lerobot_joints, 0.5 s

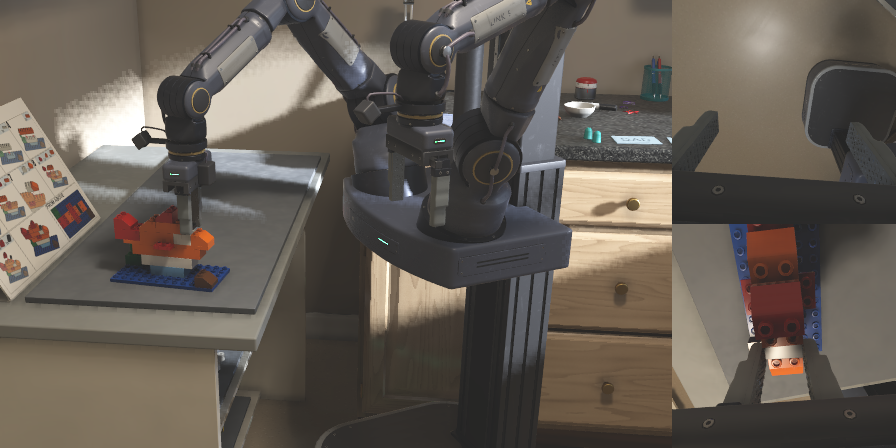R joints -32 56 -11 71 -11 63 68, 537 15 118, 0 0 -100, -61 -80 0, 31. L joints -16 -9 -35 111 -26 72 -12, 301 391 241, 0 0 -100, 0 -100 0, 110. Torso joints 502. Base. Camera 879 1396 632, -39 -86 -34, -91 41 1
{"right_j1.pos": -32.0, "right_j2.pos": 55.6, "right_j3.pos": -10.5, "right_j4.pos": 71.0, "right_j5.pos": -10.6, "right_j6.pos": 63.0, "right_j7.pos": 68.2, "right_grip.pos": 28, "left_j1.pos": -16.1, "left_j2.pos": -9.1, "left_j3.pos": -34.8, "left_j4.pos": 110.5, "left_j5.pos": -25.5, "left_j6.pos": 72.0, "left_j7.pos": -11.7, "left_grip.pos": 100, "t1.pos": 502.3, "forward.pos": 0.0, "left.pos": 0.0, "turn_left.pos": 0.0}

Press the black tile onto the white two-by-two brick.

{"right_j1.pos": -31.9, "right_j2.pos": 56.1, "right_j3.pos": -10.6, "right_j4.pos": 71.6, "right_j5.pos": -10.7, "right_j6.pos": 61.9, "right_j7.pos": 68.3, "right_grip.pos": 0, "left_j1.pos": -16.1, "left_j2.pos": -9.0, "left_j3.pos": -34.8, "left_j4.pos": 110.4, "left_j5.pos": -25.5, "left_j6.pos": 72.0, "left_j7.pos": -11.7, "left_grip.pos": 100, "t1.pos": 502.2, "forward.pos": -0.1, "left.pos": -0.1, "turn_left.pos": 0.0}
